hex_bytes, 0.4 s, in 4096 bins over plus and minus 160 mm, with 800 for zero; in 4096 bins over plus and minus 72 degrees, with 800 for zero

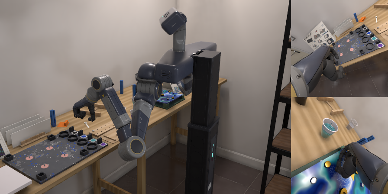R 41 897 2282, 0 100 0, -100 0 10, 3, tips 17 33 107, 19 57 108, 7 45 63, -11 43 56, -22 42 51. L -275 660 1389, 0 100 0, 88 0 -48, 15, tips 17 -26 107, 17 -68 108, 6 -44 74, -10 -40 66, -21 -39 60. Base. Camera 934, 0 36 93, 100 0 0

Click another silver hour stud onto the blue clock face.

81A8106E88008027F2E427FF79C8127F687C8138007F9813800800800800800800800800800800800800D79800800800800800800800800800800800800800800800800800800
